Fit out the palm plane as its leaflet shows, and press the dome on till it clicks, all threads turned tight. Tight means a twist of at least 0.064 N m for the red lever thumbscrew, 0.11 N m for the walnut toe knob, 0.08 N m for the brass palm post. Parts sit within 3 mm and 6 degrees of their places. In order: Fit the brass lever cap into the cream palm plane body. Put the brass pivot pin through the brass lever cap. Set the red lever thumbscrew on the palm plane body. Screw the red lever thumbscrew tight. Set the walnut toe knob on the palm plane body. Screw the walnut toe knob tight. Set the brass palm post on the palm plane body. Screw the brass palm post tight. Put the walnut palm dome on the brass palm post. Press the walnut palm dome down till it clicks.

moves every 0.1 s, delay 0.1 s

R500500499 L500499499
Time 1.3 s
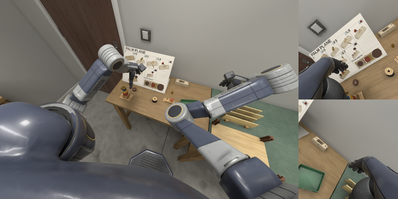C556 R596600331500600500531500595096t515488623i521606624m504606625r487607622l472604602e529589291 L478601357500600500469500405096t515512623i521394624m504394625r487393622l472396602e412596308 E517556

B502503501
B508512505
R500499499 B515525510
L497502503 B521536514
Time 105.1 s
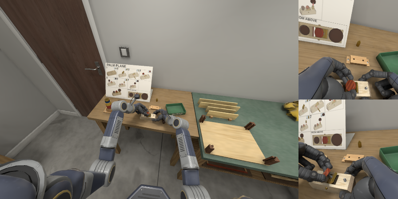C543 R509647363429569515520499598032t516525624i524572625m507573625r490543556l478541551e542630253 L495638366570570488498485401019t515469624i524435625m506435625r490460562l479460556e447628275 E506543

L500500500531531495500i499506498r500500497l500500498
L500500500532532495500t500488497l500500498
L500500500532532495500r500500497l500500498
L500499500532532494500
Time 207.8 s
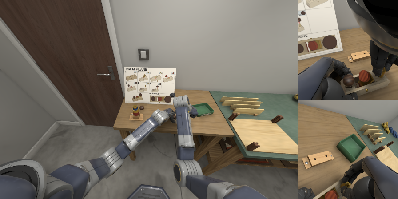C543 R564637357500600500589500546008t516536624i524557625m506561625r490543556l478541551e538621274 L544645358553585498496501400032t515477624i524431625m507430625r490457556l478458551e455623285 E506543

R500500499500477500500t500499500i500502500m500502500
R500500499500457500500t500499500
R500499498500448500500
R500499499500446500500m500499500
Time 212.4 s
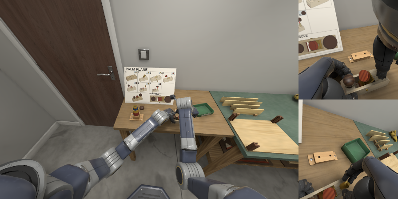C543 R564637357500600499570501571016t511531624i524562625m506563625r490541559l478540554e541624270 L544645358553585499496501400032t515477624i524430625m506430625r490457556l478458551e456623285 E506543

R499499498501451500500m500501500r500498503l501499504
R498499498500451500500t503498500r500498504e511504497
R498500499500451501500t502498501m500501501l500500504
R498499500500451501500r500500502l500500502
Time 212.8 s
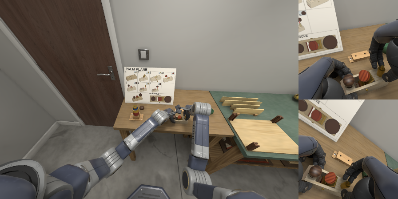C543 R563637357501600499503501600020t514529624i524564625m506564625r490539563l479539558e547625268 L544645359553585499496501400032t515477624i524430625m506430625r490457556l478458551e455623285 E506543

R499499499501451500500i499501500r500500502
R499499499501451501500l500500501
R499499499500454501500r500500502
R499499499500471500500r500501501
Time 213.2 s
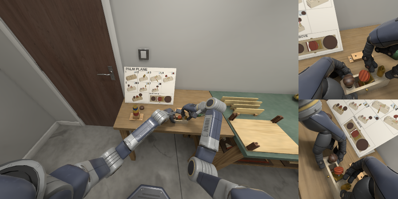C543 R563637357501600500436501577021t515528625i523565625m506564626r490539565l478539559e555620277 L543645358553585499496501400032t515477624i524431625m506430625r490457556l478458551e455623285 E506543

R499499498500490500500r500501501
hold
hold
R500500498t500505500i500497500m500495500
R500501497t500506500i500496500m500494500
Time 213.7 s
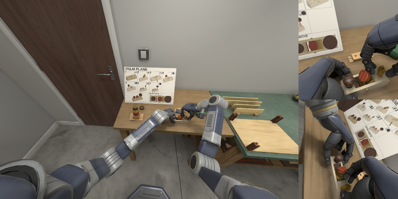C543 R563637356501600500429501570021t515529625i523565625m506564626r490540566l478539560e556620278 L544645358553585499496501400032t515477624i524431625m506430625r490457556l478458551e455623285 E506543

Rt500506500m500494500
Rt500505499i500496500m500499499
Rt500505500i500496500
R500500499500502500500t500500499i500496500
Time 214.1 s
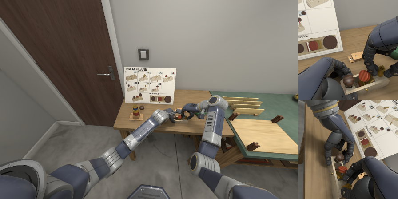C543 R563637356501600500429501571011t515535625i523559625m506561626r490540566l478539560e556620278 L544645358553585499496501400032t515477624i524431625m506430625r490457556l478458551e455623285 E506543

R499499500501514501500i500496500
R498499500501526500500t500499500i500496500m500499500
R498499500500531500500i500495500
R498499501500533500500i500495500
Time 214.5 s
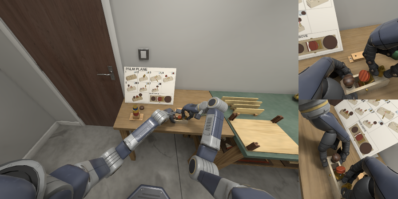C543 R563637356500600500450500587010t515534624i523555625m506562626r490540566l478539560e552623272 L544645358553585499496501400032t515477624i524430625m506430625r490457556l478458551e455623285 E506543

R499500501500533500500t501505498i500498499m500497498
R499500501500532500500t502516494i499495497m499492496r500500498l501500498
R499499501500532500500t503524490i498492495m499487494r500500497
R499499501500533500500t502524490i498492496m499486494l501500497
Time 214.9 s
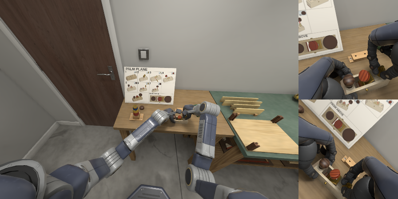C543 R563638357500600500498500600002t516538623i523549623m506561625r490540565l479539559e547626267 L544645358553585499496501400032t515477624i524430625m506430625r490457556l478458551e455623285 E506543

R500499501500533500500t500514495i499497499m500489496r500500497e486499499
R501499501500531499500t499505498i500501500m500493497r500500497l501500497
R502499500500519499500t499507498i499498500m499492497r500500497
Rt499505498i500499500m499493497r500500497l500500498
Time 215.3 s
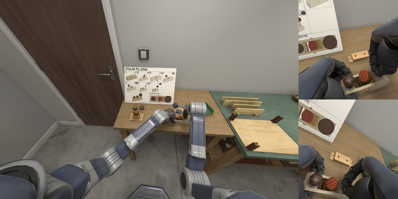C543 R562637358500600500543500590001t516540623i523550623m507560625r490540561l479539555e543626267 L544645358553585498496501400032t515477624i524431625m507430625r490457556l478458551e456623285 E506543

R501499498500501500500t500509497i499498499m499492497r500500497l500500498
Rt500512495i499497498m499492496l500500498
Rt500514494i499496498m499490495r500501498l500501498
Rt500512495m499492496
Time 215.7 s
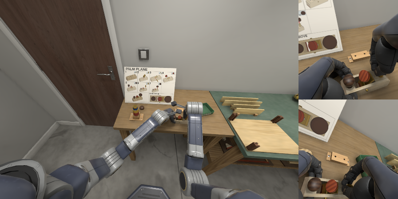C543 R562637358500600501545499589000t516540623i522550623m506560625r491540558l479540553e543626267 L544645358553585498496501400032t515477624i524431625m507430625r490457556l478458551e456623285 E506543

Rt500503499i500499499m500498499r500500501l500500501
Rt500497501i500501500m501502501
Rt499496501i500502500m501503501
R501500498499496500500t499495500i500503500m500504500
R501500498499481500500t499494500i500504500m500505500
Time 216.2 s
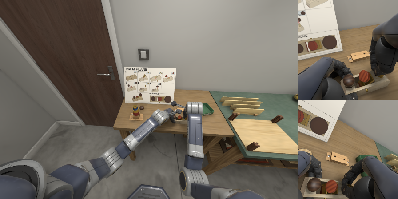C543 R563637358500600500544500590003t517538623i523552624m507561626r491540559l479540554e543625267 L544645358553585498496501400032t515477624i524431625m507430625r490457556l478458551e455623285 E506543

R501500498500467500500t498492501i500510501m500505500r500500502l500500502
R501500498500460500500t498491501i501510501m500502500
R500499498500459500500i501508501r499501504
R500499498501459500500t499498501i501504501r499500504l500500502
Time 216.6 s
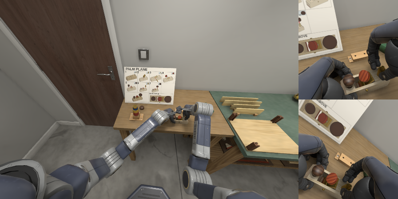C543 R563638357501600499497501600020t515529624i523562624m507566625r491540561l478540555e548625269 L544645358553585498496501400032t515477624i524431625m507430625r490457556l478458551e455623285 E506543

R500499497501459500500t500501501r500500504
R500499497500459501500t500502500r500500502l500500502
R500499498500462501500r500500502l500500502
R500499499500476500500
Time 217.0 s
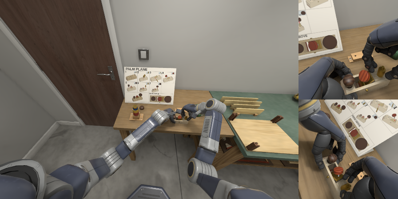C543 R563637356500600500439500579021t515529624i524565625m507565625r490540565l478540557e555621277 L544645358553585498496501400032t515477624i524431625m507430625r490457556l478458551e455623285 E506543

hold
R499499499l501500501
hold
Rt500503500i500496500m500496500l501499501
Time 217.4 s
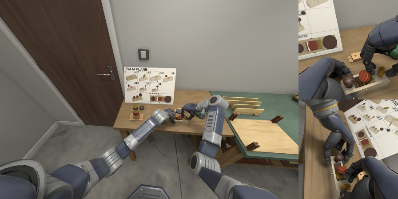C543 R563637356500600500429500570021t515529624i524565625m507565625r490540566l479540559e556620278 L544645358553585498496501400032t515477624i524431625m507430625r490457556l478458551e455623285 E506543

R500500498500501500500t500504500m500495500
R500500497500502500500i500495500m500495500
Rt500504500i500495500m500495500
Rt500503500i500495500m500499500
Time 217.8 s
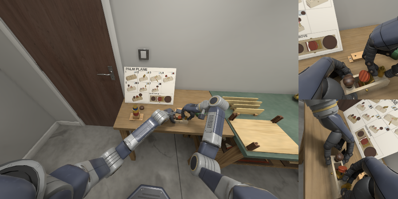C543 R563637356500600500430500571011t515533624i524558625m507561626r490540566l479539560e556620278 L544645358553585498496501400032t515477624i524431625m507430625r490457556l478458551e455623285 E506543

Rt500504500i500495500
R499499499500502500500t500499500i500495500
R499499500500514500500i500495500
R498500500500526500500t500506498i499498499m499496498
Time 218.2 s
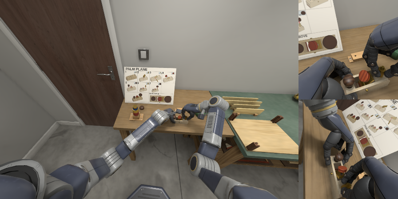C543 R563637356500600500437500578009t515533624i524553626m507561626r490540566l479539560e555621276 L544645358553585498496500400032t515477624i524431625m507430625r490457556l478458551e455623285 E506543

R498499500500531500500t502517495i498495497m499491496r500501498l500500498
R498499500501533500500t503525490i497492495m499487494r500500497
R499499501501533500500t502519493i499494497m499488495l501500497
R500499501500533500500t500508497i500499500m500491496r500500497
